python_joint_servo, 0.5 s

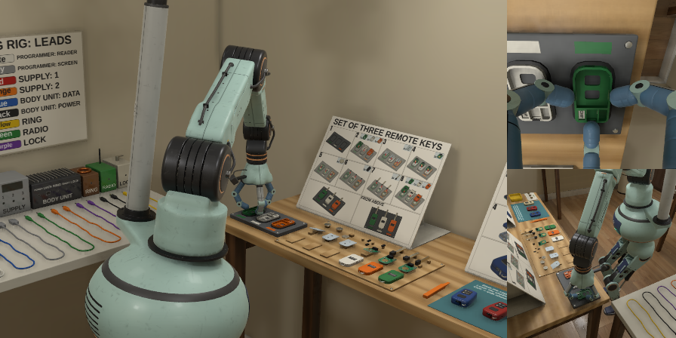R joints -53 57 73 -8 46 -20, 344 500 12, 0 0 -100, 19 98 0, 39, tips 0 -28 133, 25 15 133, -23 13 132. Torso joints 287. Base. Camera -509 -1327 770, 40 87 -30, 91 -41 2
arm.servo_j([-0.932, 0.987, 1.283, -0.141, 0.798, -0.349])
arm.gripper.move(0.039)
arm.move_thumb(0.000, -0.028, 0.133)
arm.move_index(0.025, 0.015, 0.133)
arm.move_middle(-0.023, 0.013, 0.132)
torso.move(0.287)
base.move(0.000, 0.000, 0.000)

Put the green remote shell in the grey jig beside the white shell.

arm.servo_j([-0.932, 0.989, 1.282, -0.141, 0.796, -0.349])
arm.gripper.move(0.043)
arm.move_thumb(0.000, -0.031, 0.133)
arm.move_index(0.027, 0.016, 0.133)
arm.move_middle(-0.025, 0.015, 0.132)
